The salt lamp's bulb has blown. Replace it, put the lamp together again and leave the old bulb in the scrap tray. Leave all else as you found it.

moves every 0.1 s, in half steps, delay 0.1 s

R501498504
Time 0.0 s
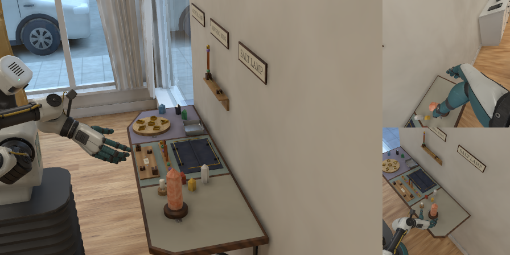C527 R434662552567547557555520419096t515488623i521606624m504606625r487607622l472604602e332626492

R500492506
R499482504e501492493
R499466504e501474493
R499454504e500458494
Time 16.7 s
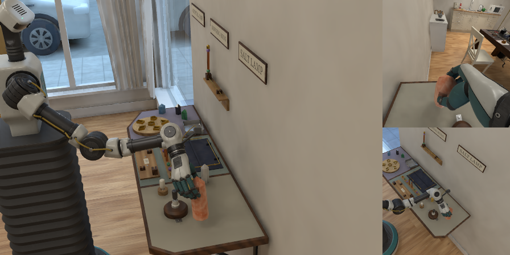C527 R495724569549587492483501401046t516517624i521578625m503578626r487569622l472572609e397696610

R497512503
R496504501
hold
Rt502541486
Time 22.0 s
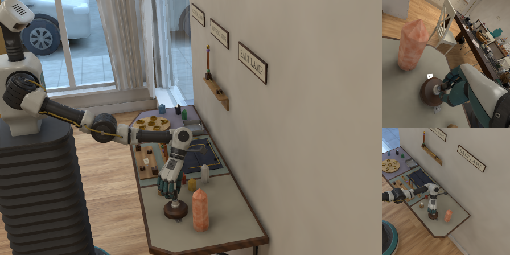C527 R472744594500600500451500413024t515529624i521567625m504567625r488565622l472567609e405686626

Rt500503500i500501500m500495500r500495500l500495500
Rt500504500m500495500r500495500l501495500
R497496500500496500500t500504500m500499500r500495500l501495500
R497496500500476500500t500501500i500498500m500499500r499500500l500498500
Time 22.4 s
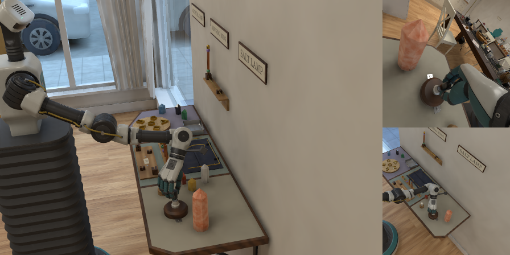C527 R472744594500600500451500413018t515532624i521568626m504562626r488558622l472560609e405686626

R497496500500456500500t501513496i500492498m500495498r500502500l500502500
R494496500499440499500t502524490i499486496m500492496
R496496499499422499500t503529487i499484495m500491496
R497496497499408499500t501521491i500488496m500494497
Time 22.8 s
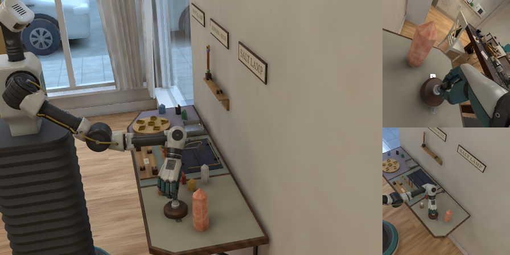C527 R472744594500600501477500403014t517535624i521566625m504560625r487559622l472560609e397697625

R499494496500400500500t498524489i500484495m501493497r500498500l500499500
R500494497501392499500t497527488i500482494
R501494496500388497500t497528487i499481494m501493497r500499500
R503494497500386497500
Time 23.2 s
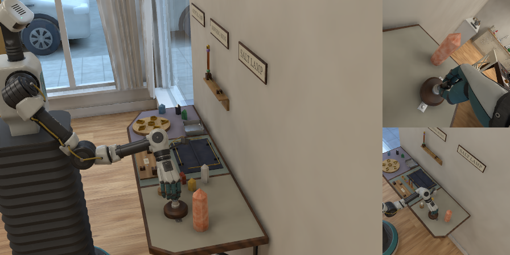C527 R471744594499600501547501412012t519536624i521566625m504559625r488557622l472560609e381712617

R503494497500388500500
R504494499501386499500i500483494
R504494499501390499500
R506494500501394499500
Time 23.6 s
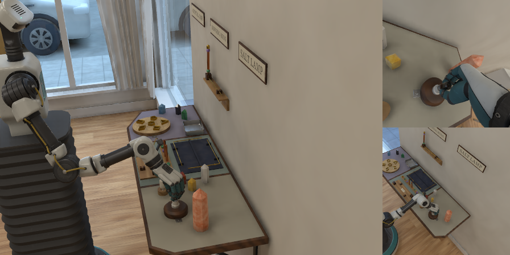C527 R471744593499600500597501474012t517535624i521565625m503559625r488557622l472560609e370715599

R506494503501398499500t499529486
R506494503501402499500
R506494503503406500500
R506494503503406500500
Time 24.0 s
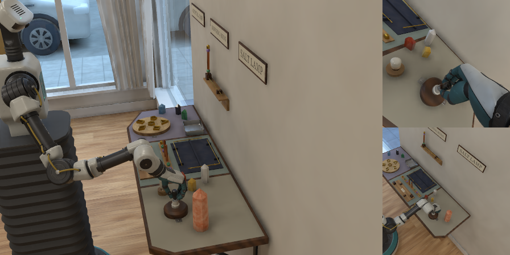C527 R471744593500600499588501547012t515535624i522565625m503560625r488557622l472560609e373707585

R507496504503408500500
R506494506503416500500
R504494507503430500500
R503494508503452500500
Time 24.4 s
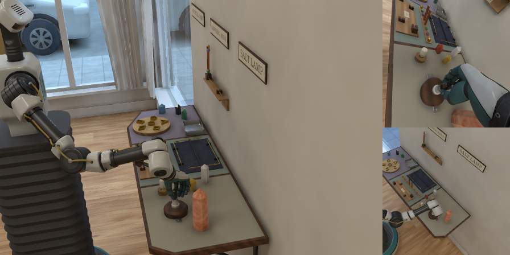C527 R472744592500600499541501591012t515535624i522565625m504560625r488557622l472560609e388696588

R502494510501474501500
R500494508501490501500
hold
hold
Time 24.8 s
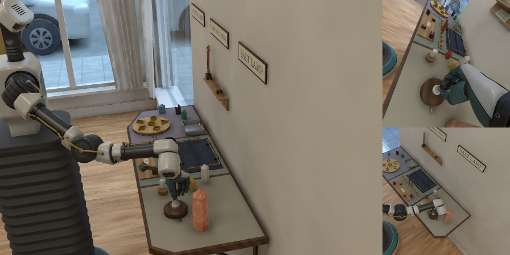C527 R472744592500600500518500598012t515535624i522565625m504560625r488557622l472560609e396689593

R500494508500504500500t501525490i498486496m501492497
Rt500511497i499494499m500497499
R502494507503500500500t500499500i500501500m500501500r500501500l500501500
R502496507503494500500t500498500i501503500m500503500r500503500l500503500
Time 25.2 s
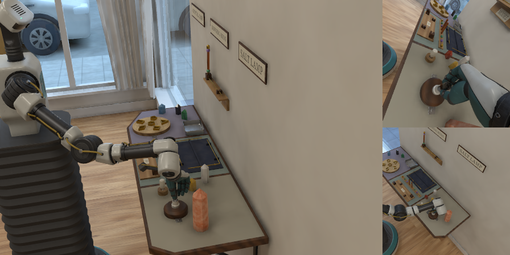C527 R472744593500600499518501598013t515535624i521565625m504560625r488557622l472560609e396690593

Rt500497500i500505500m500505500r500505500l500505500
R497496506501508501500t499491499i500509500m500509500r500510500l499512500
R496496504500532500500t499491499i499504500r500510500l500509500
R494496503500552500500t499492499i499499500l500507500
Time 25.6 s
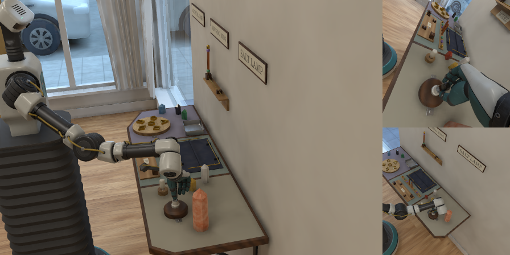C527 R473744593500600500518500598025t515529624i522570625m504565625r488563622l472566609e397689593

R493494502500568500500t500498500
R494494503500582500500t500501501i500498500
R497496506500590500500
R499496507501594499500
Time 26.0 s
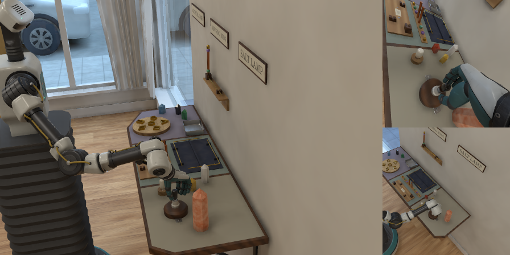C527 R472744593500600499561501579033t515523624i521570625m504570625r488570622l472572609e382701585

R499496507501596499500
R500496506500596500500
R501498504500604500500
R500498503500610500500
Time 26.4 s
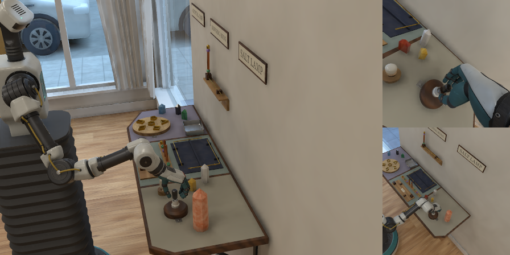C527 R472743594500600500597500523031t515524625i521570625m504570625r488570622l472572609e371711589

R500498503500612500500
R500496503499612501500
R500498503499612501500
R501498501499616501500
